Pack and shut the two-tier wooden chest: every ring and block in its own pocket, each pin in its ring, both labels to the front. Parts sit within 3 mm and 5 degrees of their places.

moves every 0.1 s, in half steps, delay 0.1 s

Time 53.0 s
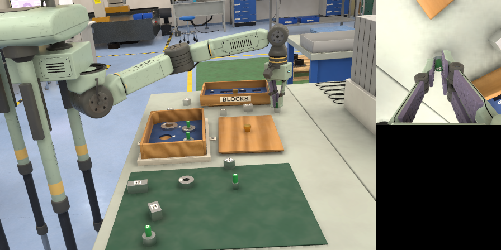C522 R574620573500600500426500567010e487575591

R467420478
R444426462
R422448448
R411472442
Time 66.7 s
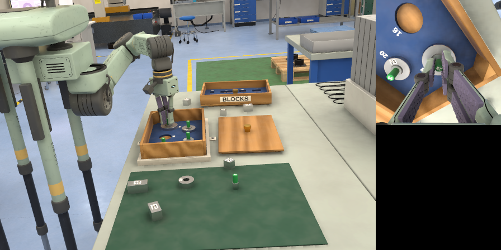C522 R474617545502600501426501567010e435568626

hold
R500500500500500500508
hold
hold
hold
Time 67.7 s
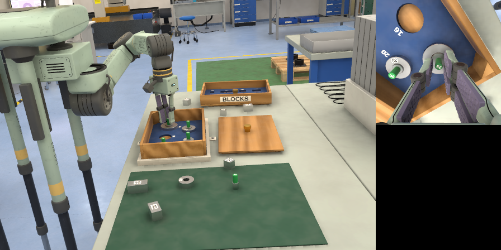C522 R474615545502600501426501567018e435568626

R500448498
R500458500
R500474500
R500488500
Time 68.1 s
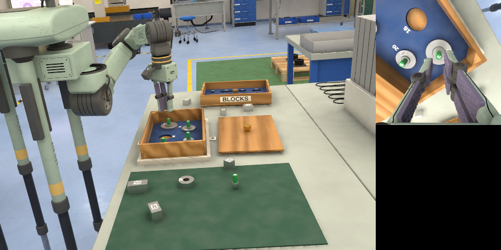C522 R474605545501600500426501567018e435564624

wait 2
R500500500
hold
B495500500
B483500500
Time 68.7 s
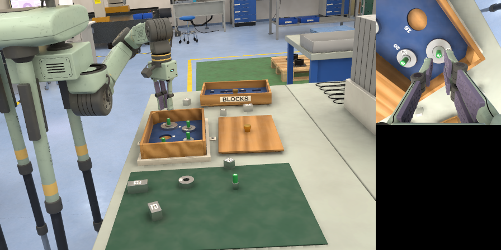C522 R474604545501600500426501567018e435563624

B471500500
R496498501500500500500 B466500500
B475500500
R502502500
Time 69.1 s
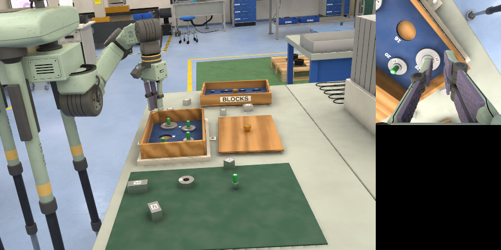C522 R464604545500600500426500567018e426563624

hold
hold
hold
R498498500
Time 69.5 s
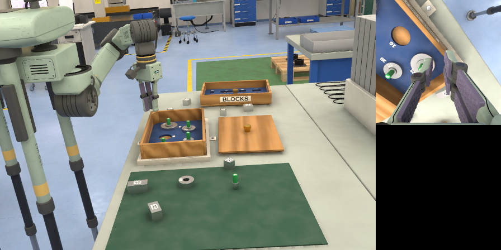C522 R461604545500600500426500567018e423563625

hold
hold
R507500474
R517502444500500500536
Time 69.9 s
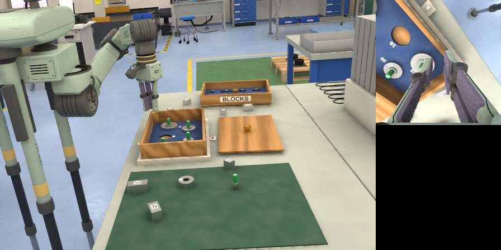C522 R461604545500600500426500567018e423563625

R524504418
R528504405e606476438
R529502400e613488431
R529502400e611502425
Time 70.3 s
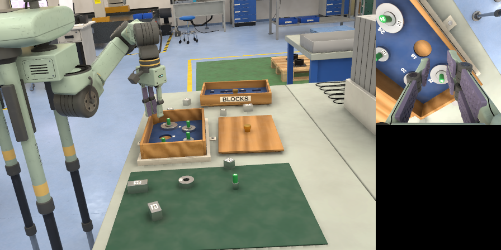C522 R466604530500600501426500567031e440556615

R529502400e602502417
R531504398e601514411
R530504396e585506406
R529504398e569500405
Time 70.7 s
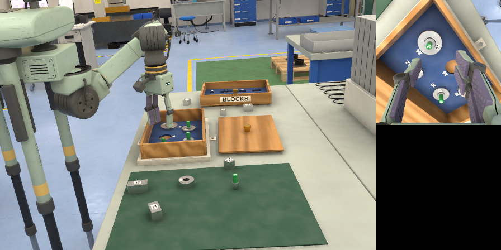C522 R472605508500600501426499567054e462557597

R529502400e566516403
R531504400e560518402
R531506398
R531504398
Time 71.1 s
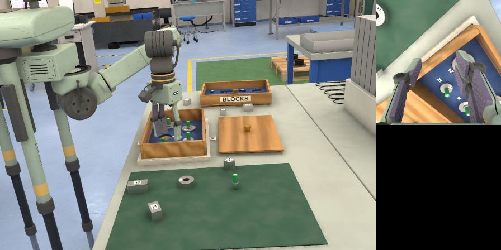C522 R478606487500600501426499567054e476558576

R531502398
R531506400
R525518411
R521532429
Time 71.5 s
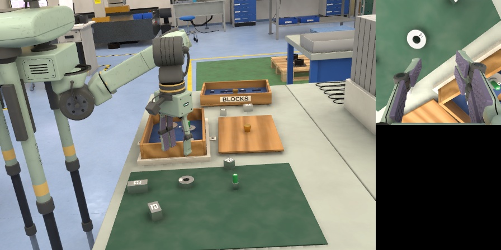C522 R485607465499600501426499567054e482558555

R515536460
R507532486
R502520498
R500506500
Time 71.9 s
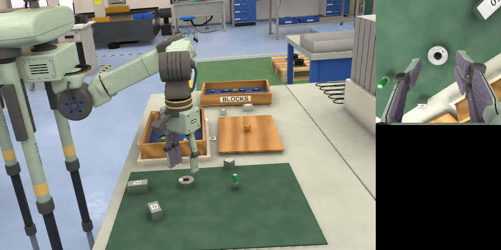C522 R488614455500600500426500567054e484561545

hold
hold
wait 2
R502500502
hold
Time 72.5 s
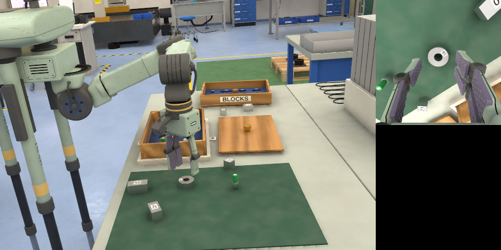C522 R488614455500600500426500567054e485561545

hold
hold
R500520500
R500538500
R500540500
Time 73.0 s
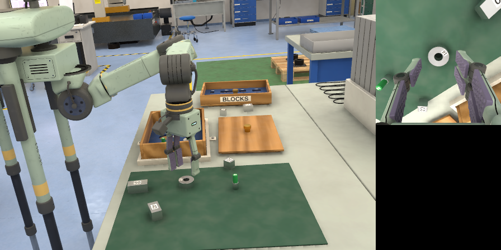C522 R488616456500600500426500567054e485562546

R502530498500500500478
R500518500
R500508500
hold
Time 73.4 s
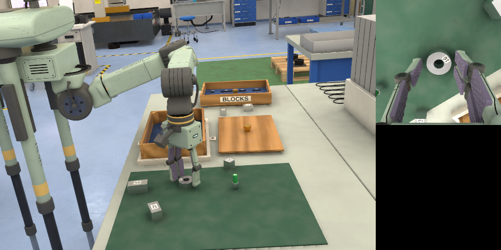C522 R488623455500600500426500567049e486565546

hold
hold
hold
hold
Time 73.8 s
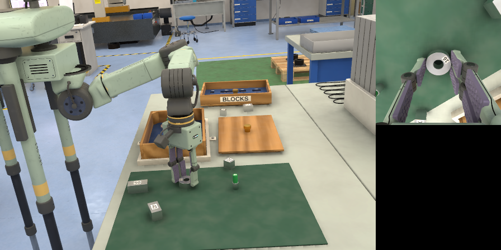C522 R488623456500600500426500567039e486565546

R499470504500500500490
R496440513
R491422536
R486424562
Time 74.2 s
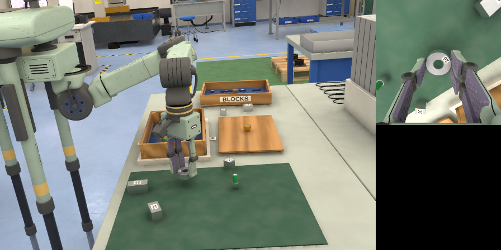C522 R487615457500600500426500567038e485563547

R481444587
R477468602
R474484607
R475490609
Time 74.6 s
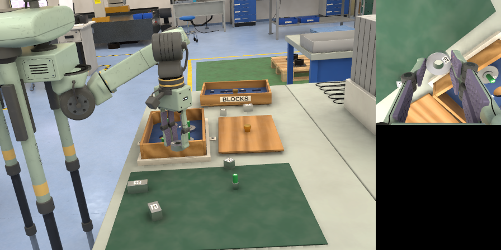C522 R483605476501600499426501567038e480557563

R475492609
R473490611
R473490609
R475494609
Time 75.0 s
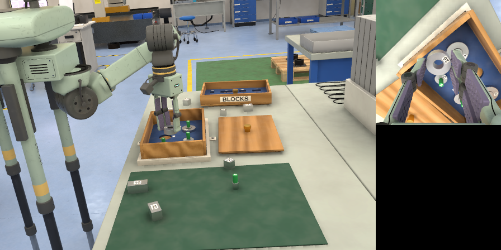C522 R478602499501600499426501567038e472559585

R475508609
R477524600500500502500e426528590
R483550577e429518573
R487570549e453526550
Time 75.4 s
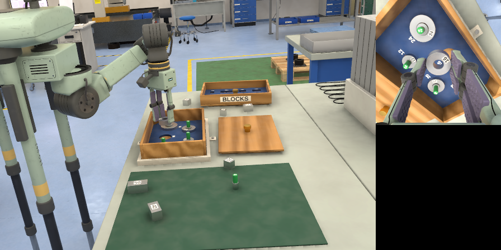C522 R473606521500600499426501567038e458566606

R493564524
R498544509
R500522502
hold
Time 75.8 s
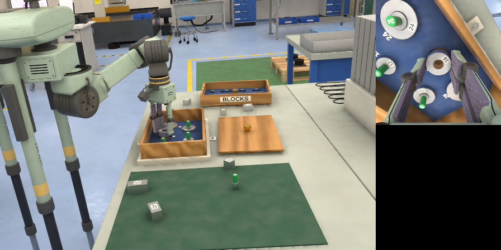C522 R472618526500600500426500567038e452571613

hold
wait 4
R500500500500500502500
R500502500499500506500
R500504500
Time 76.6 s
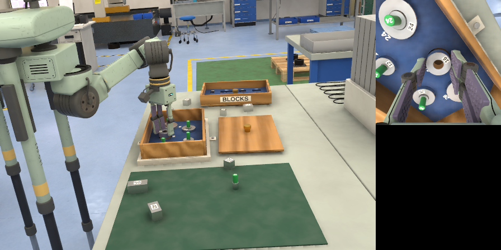C522 R472618526499600500426500567038e452571613

R500506500
R500510500
R500510500
R500506500
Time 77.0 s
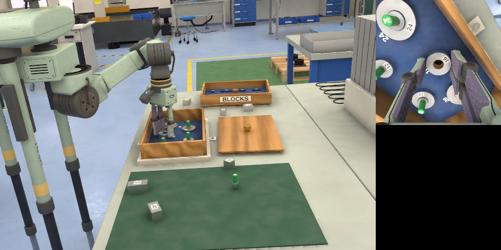C522 R472620526497600499426498567038e453573613

hold
hold
R500500500500500500510
R500500500500500500508
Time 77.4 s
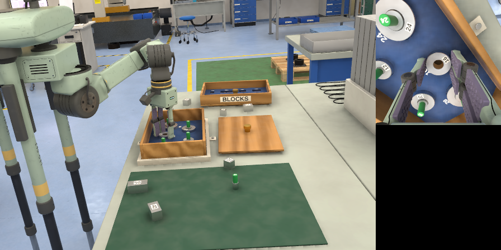C522 R472620526497600499426498567038e453573613

hold
hold
hold
hold
R501470496
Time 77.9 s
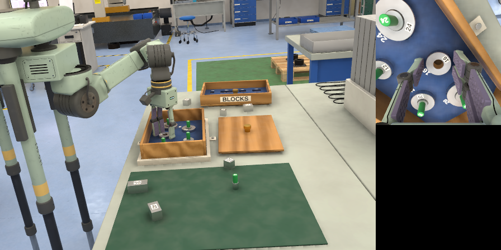C522 R472620526497600499426498567047e453573613

R507438486500500500479
R522426465
R535432440
R547456419
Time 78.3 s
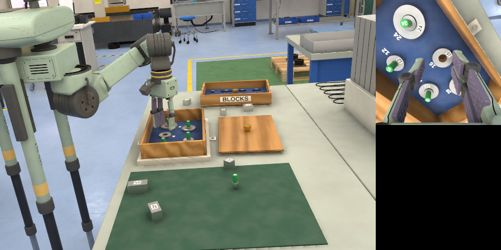C522 R474610522497600499426499567040e455567609

R553480408500500498500
R558494401
R558500401
R558500401500500498500
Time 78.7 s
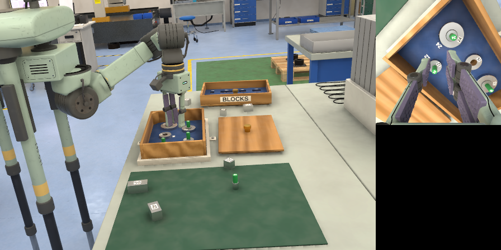C522 R484604504497600500426498567026e468560591

R560500400
R558500403499500496500
R558502401
R558502401
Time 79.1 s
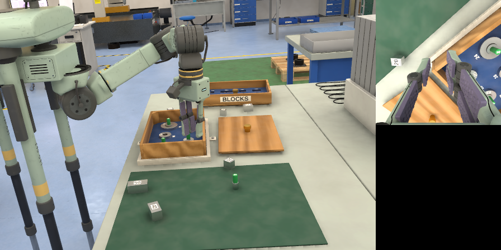C522 R497604483498600500426498567026e478558570

R560500400499500496500
R558500403
R558502403
R552516414
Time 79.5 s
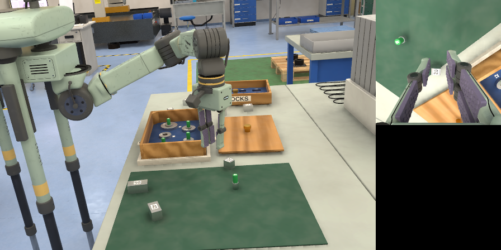C522 R509603462499600500426499567026e483559546

R546528426499500496500
R528538454
R513536481
R505524497
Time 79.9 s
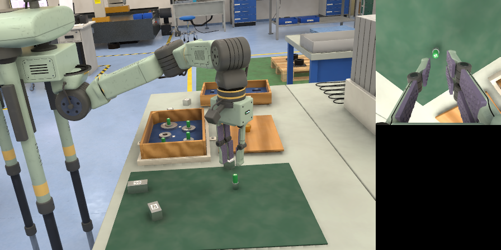C522 R518608447499600501426499567026e484563529

R502510502
hold
hold
R500520500
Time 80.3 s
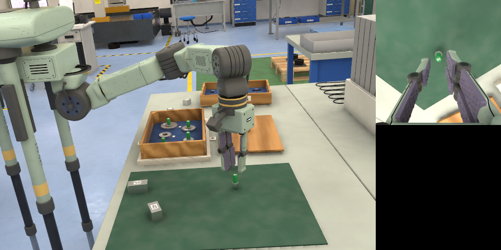C522 R518611446500600500426500567026e485564529

R500540500
R500542500
R500530500500500500482
R498516500
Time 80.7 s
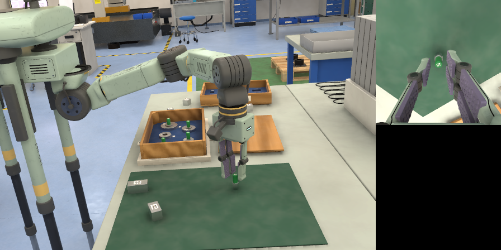C522 R518617446500600500426500567026e486567530

R500506502
R500502502
hold
hold
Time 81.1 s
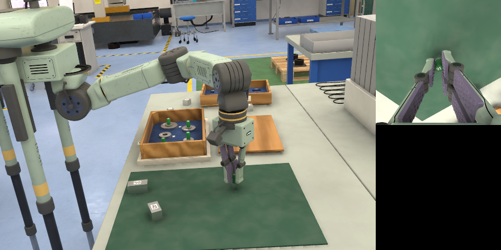C522 R518619447500600500426500567010e486568530

R498472502500500500497
R494442511
R482422530
R469428551
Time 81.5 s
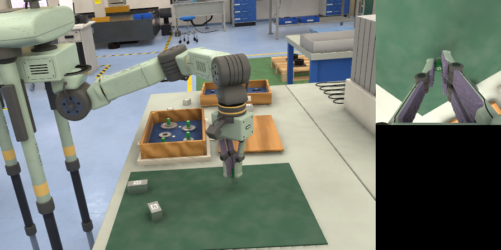C522 R518613447500600500426500567009e485565531

R459446569
R450466585
R445482594
R445488592
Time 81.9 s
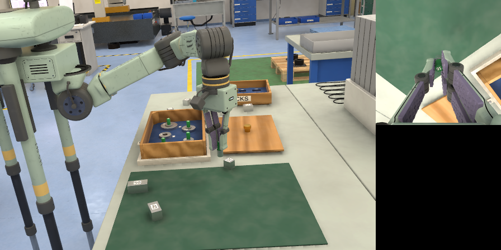C522 R509602462501600500426501567009e483558547

R445492592e472484597
R443492595
R443490595
R445490591
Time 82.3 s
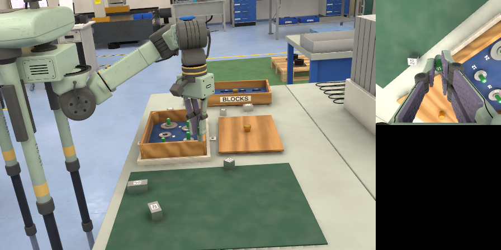C522 R497599481501600500426501567009e477555568

R445492592
R445490592
R445490592
R445494594
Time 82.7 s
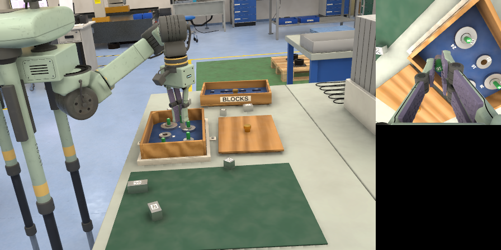C522 R486597501501600500426501567009e468555588

R447508590
R451528583
R462554565
R476570542
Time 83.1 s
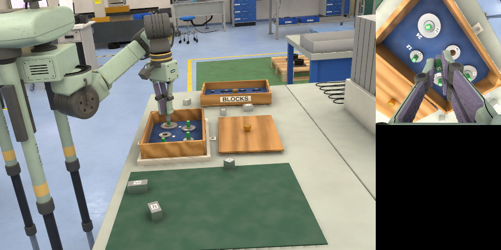C522 R475599520501600500426501567009e456561605

R487564519
R495544507
R498522500
hold
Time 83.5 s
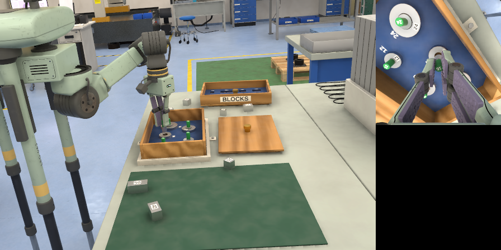C522 R471611525500600500426500567009e453569612

R500500500
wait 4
R500502500
R500504500500500498500
R500506500
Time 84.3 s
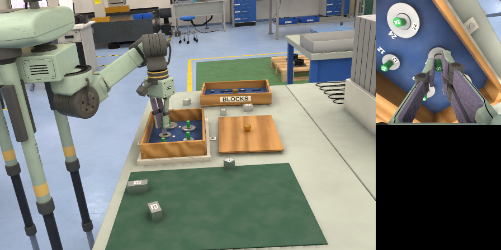C522 R471612525500600500426500567009e453569612

R500508500
R500512500
R500514500
R500516500
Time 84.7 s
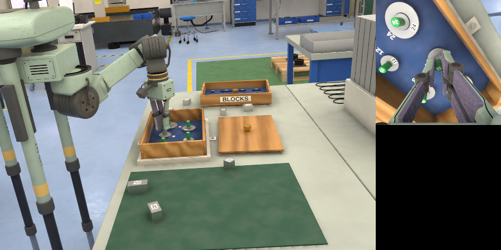C522 R471614525501600500426501567009e453570612

R500516500
hold
R500502500
hold
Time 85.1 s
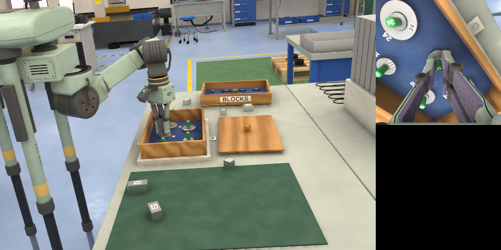C522 R471617525501600500426501567009e453572613

hold
R500500500500500500508
hold
hold
hold
